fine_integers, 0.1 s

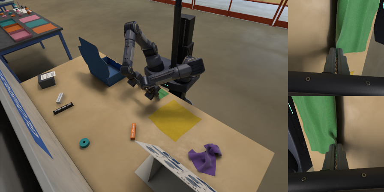R 390 -50 828, -46 6 -89, 88 -12 -46, 2. L 417 141 827, -47 6 -88, -87 12 47, 2. Base. Camera 1095 649 1675, -52 -49 -70, -64 77 -6
39013,-5008,82833,-20700,-18052,4487,214,41736,14120,82705,18219,-20878,-5197,215,0,0,0

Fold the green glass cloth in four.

40860,-5323,82613,-20586,-17951,4644,0,43504,13822,82553,18174,-20814,-5339,199,2,11,0
